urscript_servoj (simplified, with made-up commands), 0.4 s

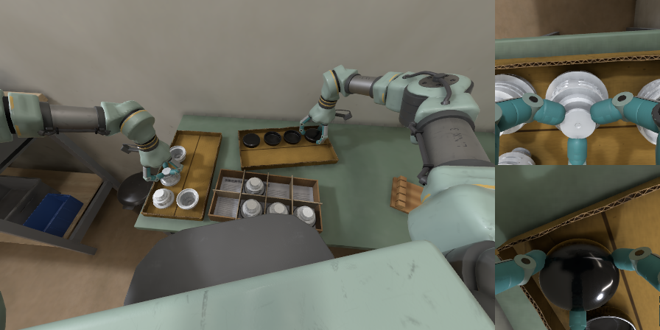R joints 87 41 -113 58 -101 81 49, 598 -401 29, 0 0 -100, -54 84 0, 68, tips 0 -40 146, 37 22 146, -37 22 146. L joints 100 33 -126 100 -106 69 55, 497 196 50, 0 0 -100, 98 19 0, 25, tips 0 21 132, 18 -10 131, -18 -11 131. Torso joints 387. Base. Camera 99 -15 591, 57 -11 -82, -19 -98 0
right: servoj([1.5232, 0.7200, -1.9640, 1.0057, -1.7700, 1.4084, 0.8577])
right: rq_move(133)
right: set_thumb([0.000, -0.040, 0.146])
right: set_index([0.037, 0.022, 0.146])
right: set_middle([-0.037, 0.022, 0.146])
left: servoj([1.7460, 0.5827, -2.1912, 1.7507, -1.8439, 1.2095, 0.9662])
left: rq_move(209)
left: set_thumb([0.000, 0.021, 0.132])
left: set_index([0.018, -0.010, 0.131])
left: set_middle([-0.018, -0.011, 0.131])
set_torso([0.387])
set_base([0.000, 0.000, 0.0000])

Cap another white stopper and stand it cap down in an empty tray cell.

right: servoj([1.6915, 0.8274, -1.9114, 1.1965, -1.6881, 1.5533, 0.7391])
right: rq_move(159)
right: set_thumb([0.000, -0.005, 0.130])
right: set_index([-0.009, -0.005, 0.119])
right: set_middle([0.009, -0.005, 0.119])
left: servoj([1.8825, 0.6974, -2.0851, 1.8194, -1.6817, 1.2833, 0.8162])
left: rq_move(237)
left: set_thumb([0.000, 0.014, 0.129])
left: set_index([0.009, -0.005, 0.127])
left: set_middle([-0.010, -0.005, 0.127])
set_base([0.000, 0.000, 0.0003])
